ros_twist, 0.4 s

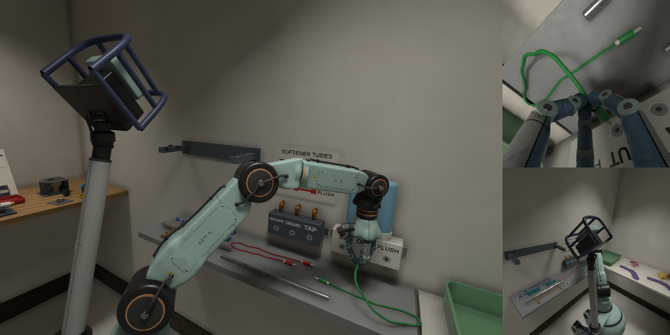R 441 -401 116, 3 -1 -100, 93 37 3, 1, tips 0 -7 147, 10 6 147, -6 1 147. Base. Camera -346 -463 542, 84 51 -19, 52 -85 4

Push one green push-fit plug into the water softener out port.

twist: {linear: {x: 0.030, y: -0.003, z: -0.003}, angular: {x: 0.02, y: -0.09, z: 0.08}}
gripper: {position: 0.009}
thumb: {thumb_x: 0.000, thumb_y: 0.000, thumb_z: 0.000}
index: {index_x: 0.000, index_y: 0.000, index_z: 0.000}
middle: {middle_x: 0.000, middle_y: 0.000, middle_z: 0.000}
cmd_vel: {linear: {x: 0.000, y: 0.000}, angular: {z: 0.000}}
